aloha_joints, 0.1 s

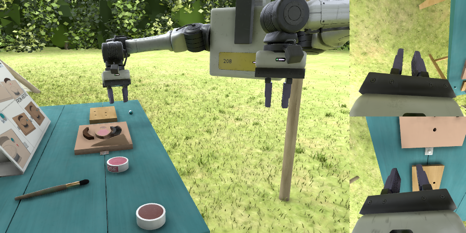R joints 64 75 -67 120 -94 74 -10, 447 -343 86, 19 24 -95, 80 -60 1, 40. L joints 104 41 -102 91 -86 84 62, 596 243 179, 12 3 -99, 24 -97 0, 22. Torso joints 253. Base. Camera 1219 372 330, -82 -50 -29, -52 85 -1
[1.823, 0.723, -1.783, 1.582, -1.496, 1.466, 1.090, 0.24, 1.113, 1.304, -1.165, 2.098, -1.647, 1.292, -0.167, 0.42, 0.253, 0.000, 0.000, 0.000]

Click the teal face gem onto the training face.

[1.823, 0.722, -1.783, 1.582, -1.496, 1.466, 1.091, 0.24, 1.073, 1.410, -1.173, 2.232, -1.658, 1.296, -0.135, 0.42, 0.253, 0.000, 0.000, 0.000]
